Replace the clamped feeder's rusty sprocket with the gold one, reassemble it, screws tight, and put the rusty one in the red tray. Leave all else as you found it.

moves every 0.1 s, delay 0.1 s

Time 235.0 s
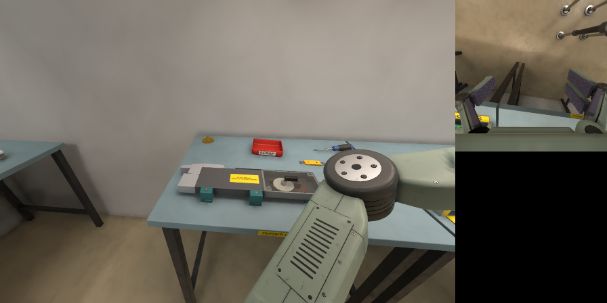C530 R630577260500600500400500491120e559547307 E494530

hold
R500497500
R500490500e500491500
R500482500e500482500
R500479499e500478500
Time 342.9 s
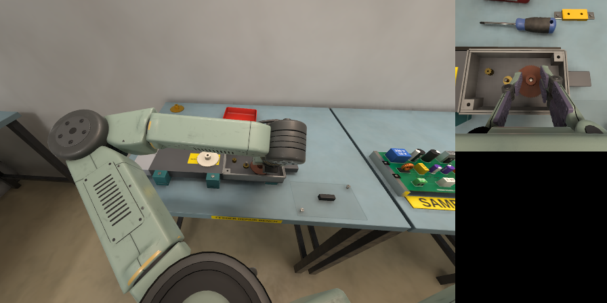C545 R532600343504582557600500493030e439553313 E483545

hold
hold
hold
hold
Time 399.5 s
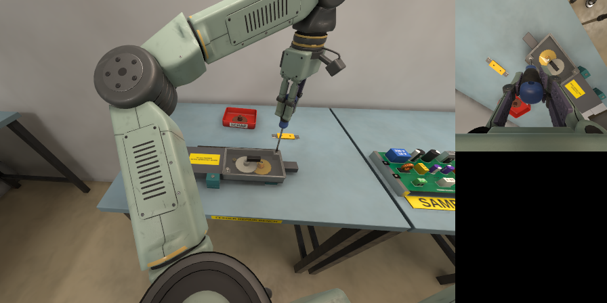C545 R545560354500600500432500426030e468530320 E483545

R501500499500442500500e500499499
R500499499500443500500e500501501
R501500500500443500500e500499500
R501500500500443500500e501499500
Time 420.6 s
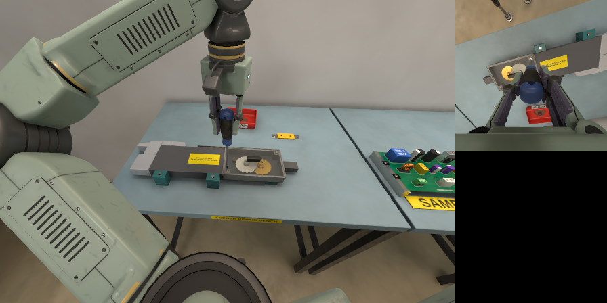C545 R503559335500600500403500523030e432535294 E483545

R500500499500444500500e502484484
R500499499500444500500e500497497
R501499500500444500500e499502501
R501500500500444500500e499501500
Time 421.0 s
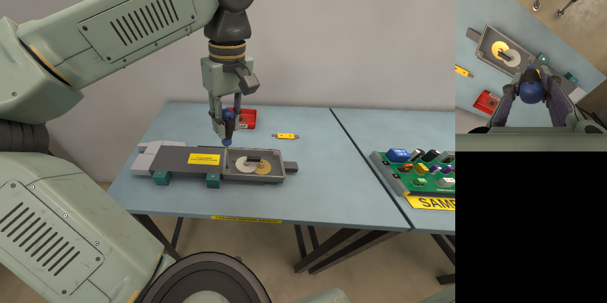C545 R503559335500600500419500441030e433529288 E483545

R501500500500444500500e500499500
R501500500500443500500e500499499
R500500500500442500500e500502501
R500500500500443500500e500502502
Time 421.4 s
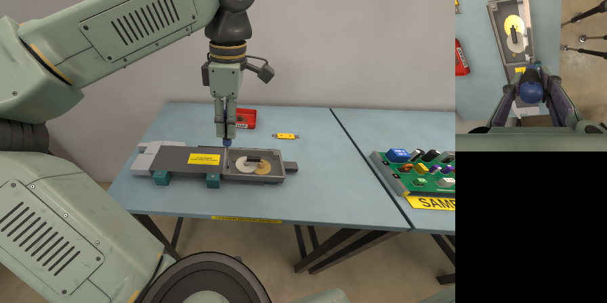C545 R504559335500600500492500400030e433528288 E483545

R501499500500444500500e500500500
R501499500500443500500e500501502
R500500501500444500500e500501502
R500500501500442500500e501499500
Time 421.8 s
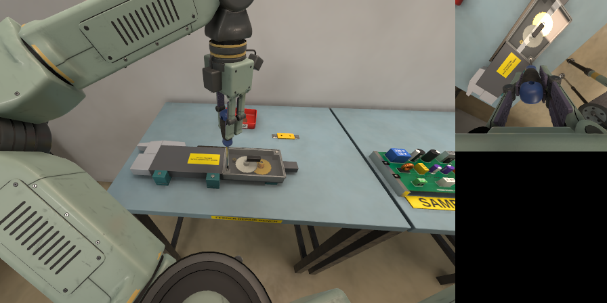C545 R504559335500600500570500429030e433529288 E483545

R500500501500442501500e501497498
R500500500500443501500e500501501
R500500500500443500500e500502502
R500500501500444500500e500499499
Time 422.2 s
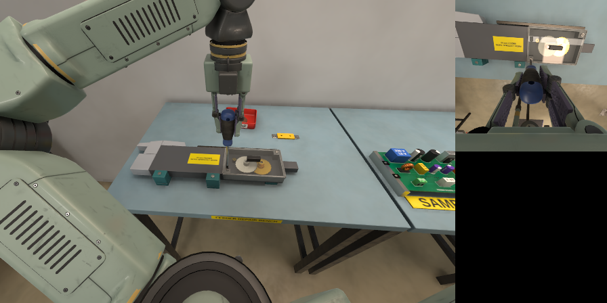C545 R504559335500600500600500509030e433529289 E483545

R500499501500444500500e501497498
R500500500500443500500e500500500
R499501500500448500500e499503502
R499502500500466500500e498507506
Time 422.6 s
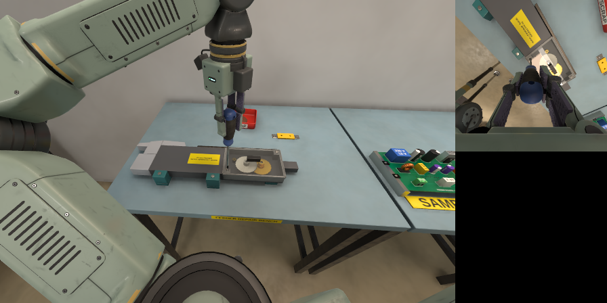C545 R504559335500600500559500581030e433529288 E483545

R500503500e498509508
Re499506505
R500502500
hold
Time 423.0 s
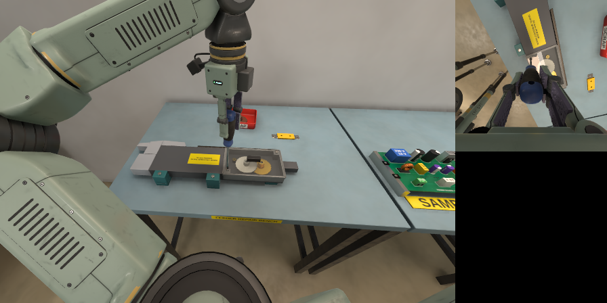C545 R504560335500600500542500591030e432531291 E483545

hold
R500502501500524500500
R500501500500549500500
R500501500500558500500e500517516
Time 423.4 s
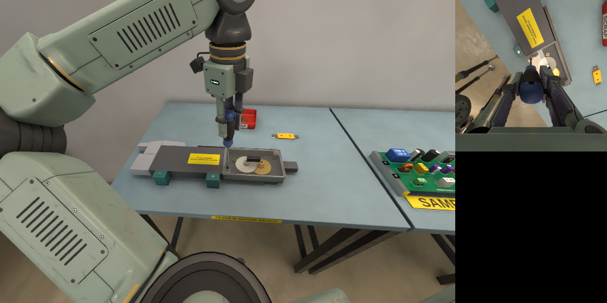C545 R504560335500600500563500578030e432533293 E483545

R500501500500558500500e500505504
R500501499500559500500e499502501
R500501500500559500500e499501500
R500501500500557500500e499500499
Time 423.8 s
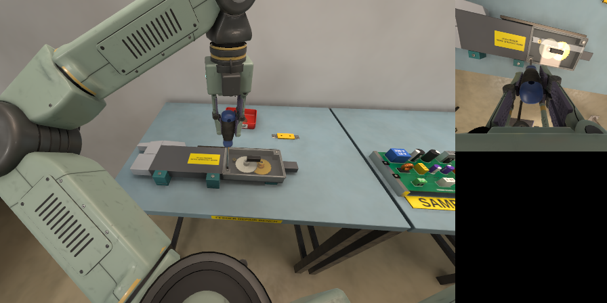C545 R504560335500600500600500501030e432538297 E483545

R500501500500557500500e499500499
R500501499500557500500e499501500
R500501500500557500500e499499497
R499501500500558500500e499499497
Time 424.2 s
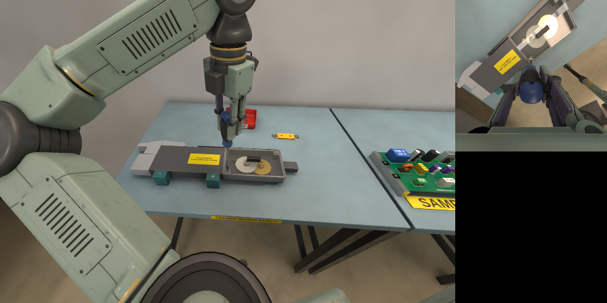C545 R504560335500600500565500424030e432538297 E483545

R499501500500558500500e499501499
R499501500500558500500e499503502
R499501500500557500500e499503502
R499501500500558500500e499501500
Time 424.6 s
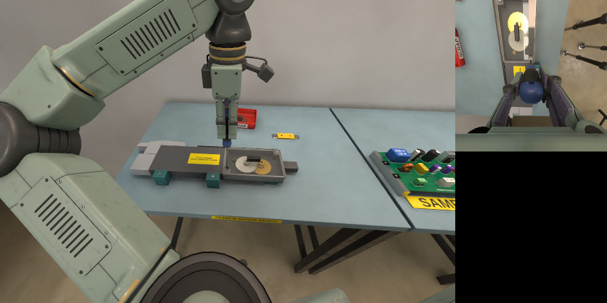C545 R503560335500600500483500401030e432538297 E483545

R499501501500557500500e499499498
R499501501500557500500e500498498
R500501501500556500500e500498498
R500501501500557500500e500499499
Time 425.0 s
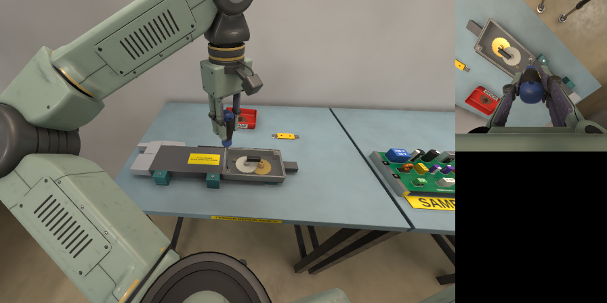C545 R503560335500600500413500450030e432538296 E483545

R500501501500557500500e500500500
R500501501500558500500e499501500
R500501501501552500500e500504503
R500500500501531500500
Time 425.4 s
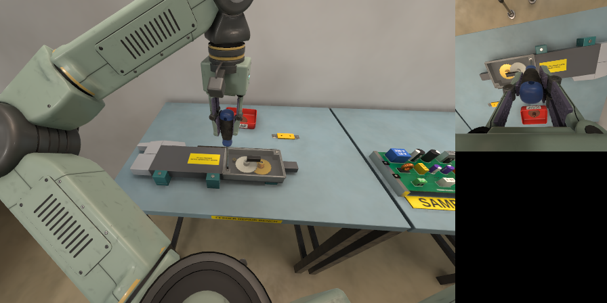C545 R503560335500600499406500533030e432538297 E483545

R500498500500504500500
R500498500500476500500e500483486
R500498499501454501500e500476478
R500499499501444500500
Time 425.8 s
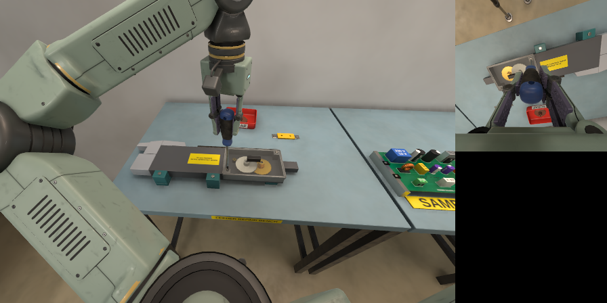C545 R503559335500600500403500525030e432536295 E483545

R500500500500443500500e501483483
R500499500500443500500e501493494
R501500500501443500500e500498498
R501500499500443500500e499502501
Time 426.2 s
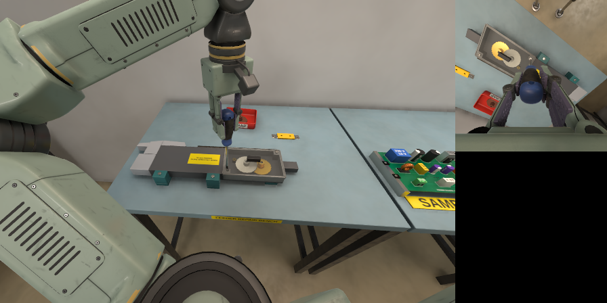C545 R503559335500600500418500442030e432529288 E483545

R500500499500442500500e500502502
R500500500500443500500e500499499
R501499500500442500500e500501501
R501499500500443500500e500501502
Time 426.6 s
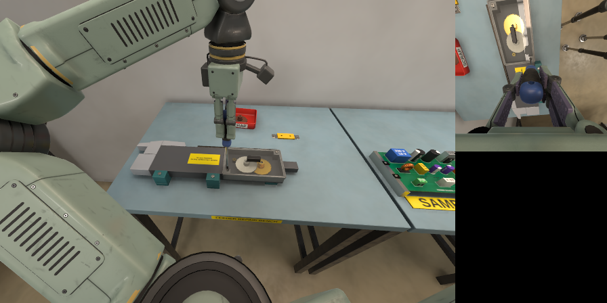C545 R503559335500600500491500400030e432529288 E483545

R501500501500442500500e501499500
R501500501500444500500e501497498
R500500500500443500500e501500501
R500500500500442500500e500501501
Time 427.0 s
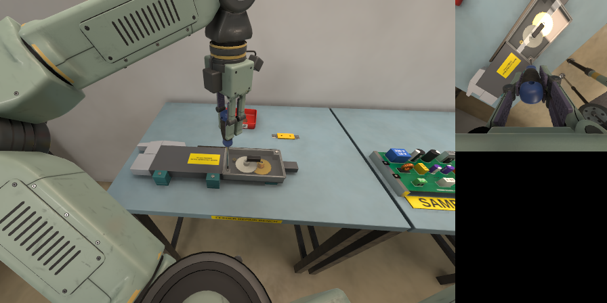C545 R504559335500600500570500429030e433529288 E483545

R500500501500443500500e501500500
R500499501500444501500e501498500
R500499501500443501500e500499501
R500500500500444500500e500502502
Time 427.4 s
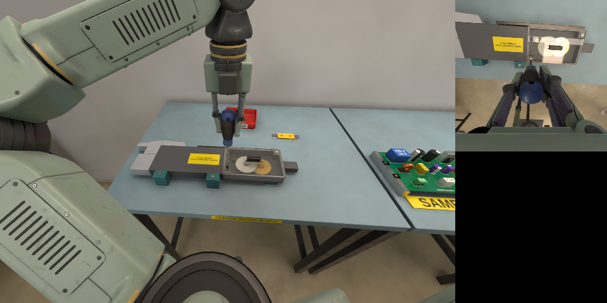C545 R504559335500600500600500509030e433529288 E483545

R499501500500443500500e499503501
R499500501500442500500e500500500
R500500501500446500500e500498498
R500502500500468500500e500499499
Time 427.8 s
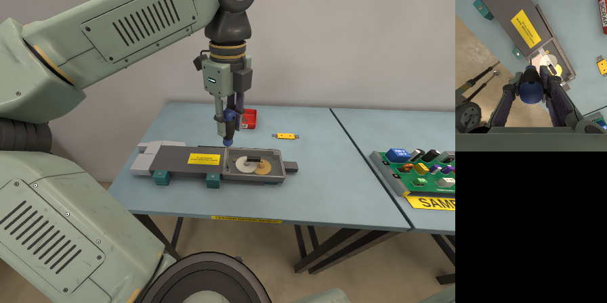C545 R504559335500600500558500581030e433529289 E483545

R500503499
R500503500
hold
R500501501500500500500
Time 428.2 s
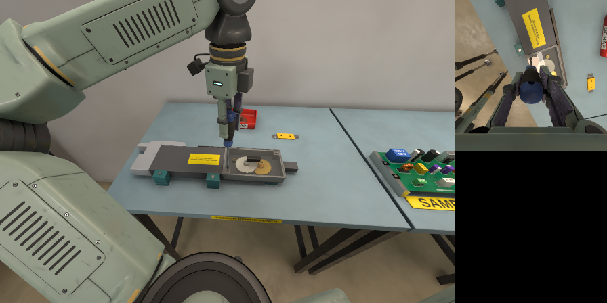C545 R504560335500600500542500591030e433529288 E483545

hold
R500501500501504500500
R500501500501525500500
R500501500500547500500e497528525
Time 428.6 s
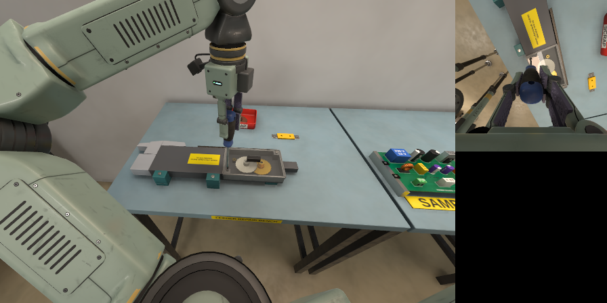C545 R504560335500600500548500588030e433529289 E483545

R500501500500556500500e499527524
R500501500500557500500e499515513
R500501499500557500500e499506504
R500501499500558500500e499500498
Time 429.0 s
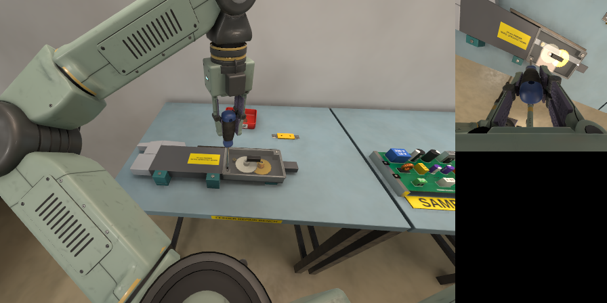C545 R504560335500600500597500523030e432538297 E483545

R500501500500557500500e499498497
R500501500500557500500e499499499
R500502500500557500500e499501500
R499502500500557500500e500501500
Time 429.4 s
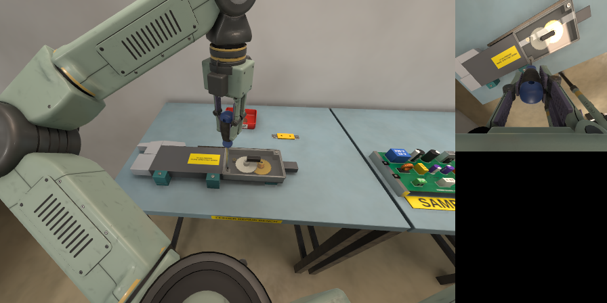C545 R504560335500600500580500440030e432538297 E483545

R499501500500556500500e499501499
R499501500500557500500e499501500
R499501500500559500500e500501501
R499501500500557501500e499498497
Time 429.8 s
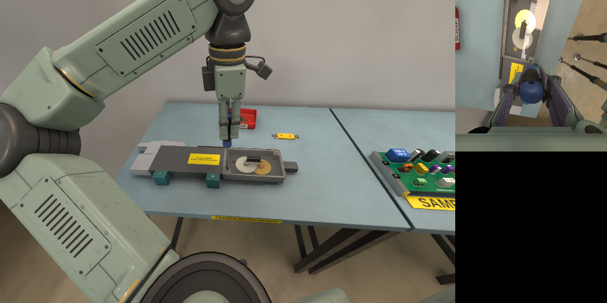C545 R503560335501600500505500400030e432539297 E483545

R499501500500557501500e500497497
R499502501500558500500e500500500
R499501501500557500500e500502502
R499501501500557501500e500502502
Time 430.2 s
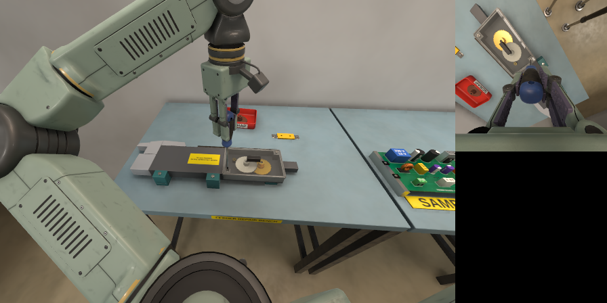C545 R503560335501600499427500432030e431539296 E483545

R500501501501558501500e500501501
R500501501501557500500e500498498
R500501501501557500500e500497497
R500501501501552500500e500507506
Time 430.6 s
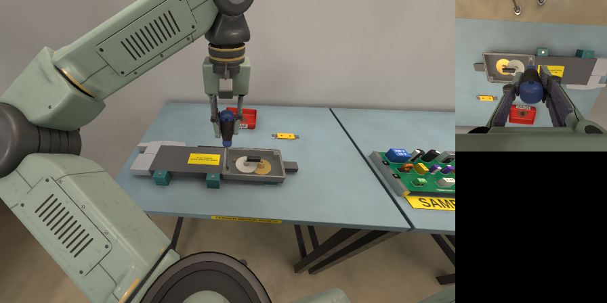C545 R503560335500600499401500513030e432539297 E483545

R500500501501532500500
R500498501500504500500
R500498500501475500500
R500498499501453500500
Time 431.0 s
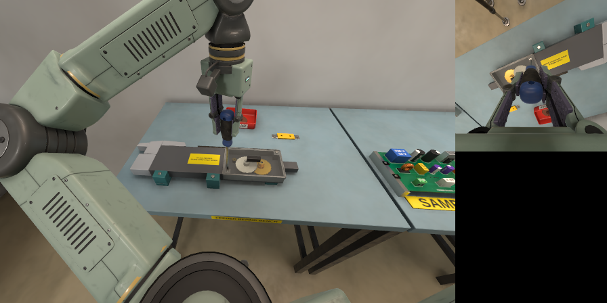C545 R503560335500600499409500542030e432540298 E483545

R500499499501445500500
R500499500500442500500e502480481
R500500500500443500500e502491491
R500500500500443500500e501496496
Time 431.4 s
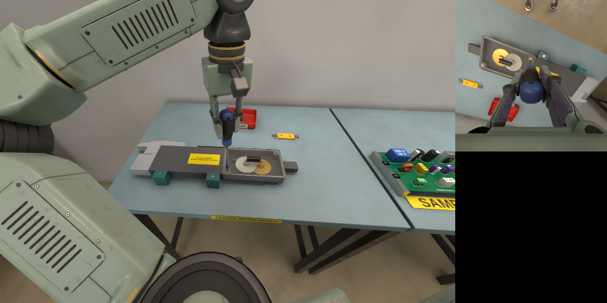C545 R503559335500600500408500461030e432530289 E483545

R501500499500443500500e501496497
R501499499501442500500e500500501
R500500500500443500500e500501502
R500500501500444500500e501499500
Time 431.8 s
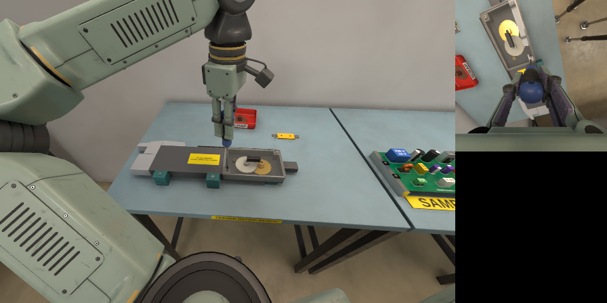C545 R503559335500600500470500405030e432529288 E483545

R501500500500442500500e501498499
R501499500500442500500e501500500
R500500500500443500500e500502502
R500500500500444500500e500501502
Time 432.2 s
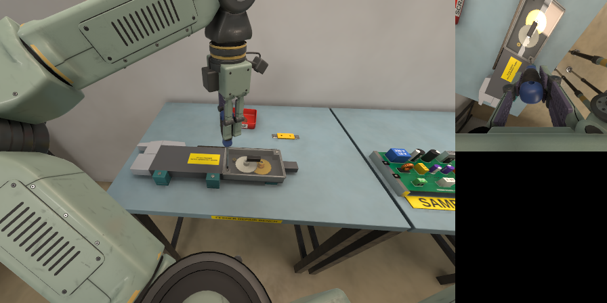C545 R504559335500600500554500416030e433529288 E483545

R500500501500443500500e500500501
R500500501500442500500e501501502
R500500501500444500500e500502502
R500499500500443500500e501500501
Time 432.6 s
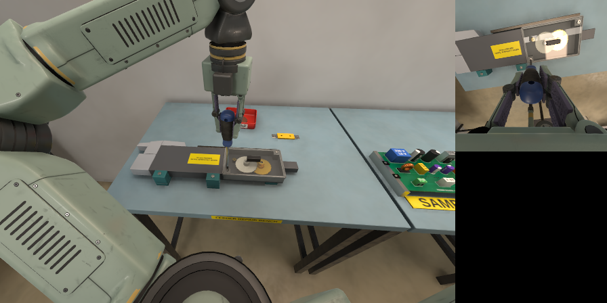C545 R504560335500600500599500487030e433529289 E483545

R500499500500443500500e501498499
R500500500500443500500e501497498
R500500501500444500500e500499499
R499500500500448500500e500504504
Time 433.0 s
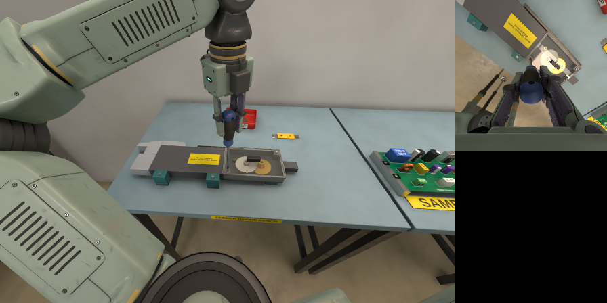C545 R504559335500600500574500568030e433529288 E483545

R499502500500468500500e499506505
R500503500500488500500
hold
R501501500
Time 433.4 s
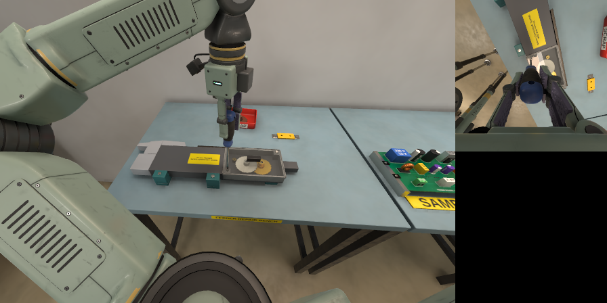C545 R503560335500600500541500591030e432530289 E483545

hold
hold
R500501500500525500500
R500501500500549500500
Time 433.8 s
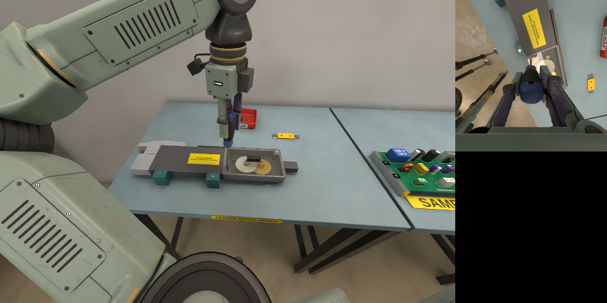C545 R504560335500600500546500589030e432530289 E483545

R500501500500556500500e499522520
R500501500500558499500e499511508
R500501500500557499500e499503501
R500501500500558500500e499501500
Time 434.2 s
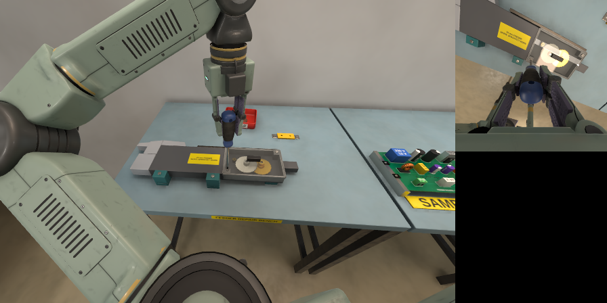C545 R504560335500600500597500523030e432538296 E483545

R500501500500558500500e499501500
R500501500500557500500e499502501
R499501499500558500500e499503501
R499501500500556500500e499499498
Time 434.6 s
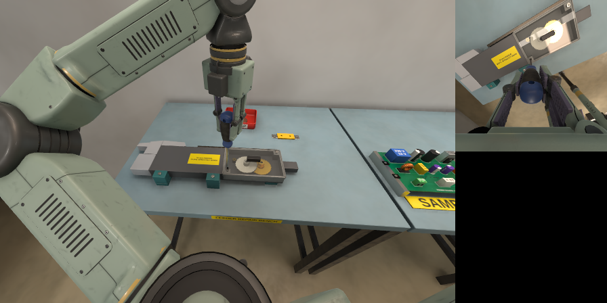C545 R504560335500600500580500440030e432539297 E483545

R499501500500557500500e500498497
R499501500500557501500e500499499
R499501500500557501500e500500500
R499501500500557501500e500500500
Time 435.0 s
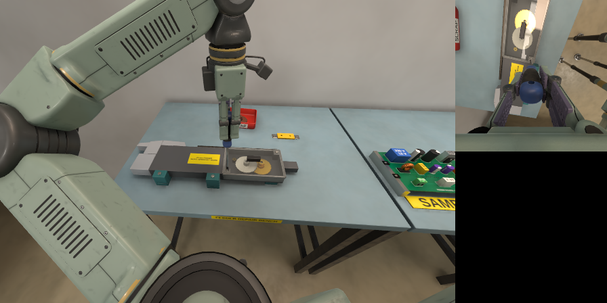C545 R504560335501600500505500400030e432538296 E483545

R499501500500557501500e500500500
R499501501500558501500e500500500
R499501501500558500500e499497497
R499501501501557500500e499497497
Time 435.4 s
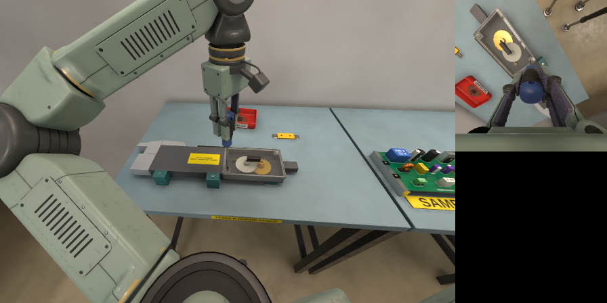C545 R503560335500600499426500433030e432539297 E483545

R500501501501556500500e500499499
R500501501501558501500e501508508
R500501501501558500500e501515513
R500501501500554500500e501510509
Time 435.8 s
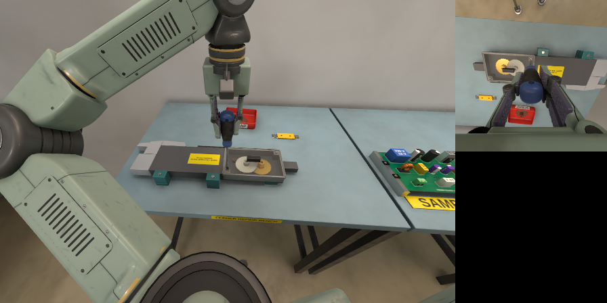C545 R503560335500600500401500512030e432540297 E483545

R500500501501532500500
R500498500501504500500e499496496
R500497500501475500500e499482484
R500498500501454500500
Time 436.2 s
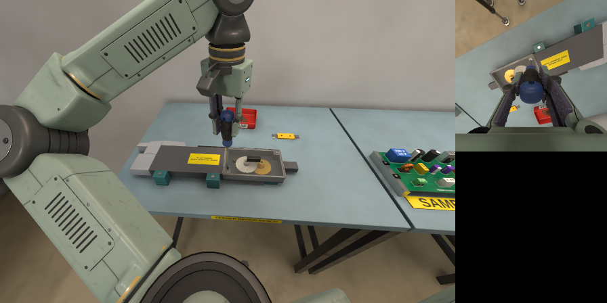C545 R503560335500600499409500542030e432541299 E483545

R500499499500445500500
R500500499500443500500e502478479
R500500500500443500500e501489490
R500499500500444500500e500497498
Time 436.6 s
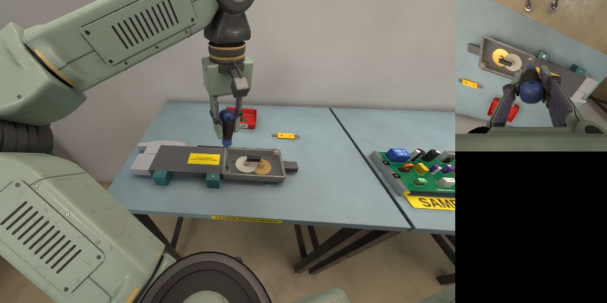C545 R503560335500600500408500460030e432530289 E483545

R500500500500444500500e501498499
R501500500500442500500e500502501
R501499500500442500500e500502502
R501499500500443500500e501499500
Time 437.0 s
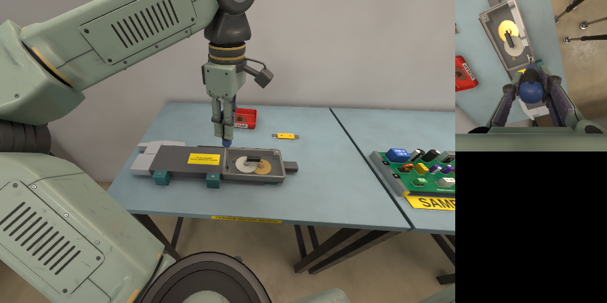C545 R503560335500600500471500404030e432529288 E483545

R500500500500444500500e501496497
R500500500500442501500e500500500
R500500500500444501500e500501502
R501500501500443500500e500500500
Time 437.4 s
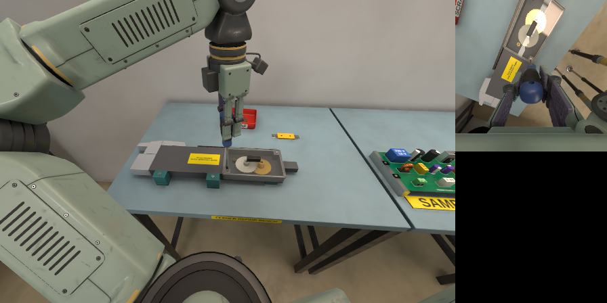C545 R504560335500600500554500416030e433529288 E483545

R500500501500444500500e500499499
R500500500500442500500e500500500
R500500500500442500500e500502502
R500500500500443500500e500502502
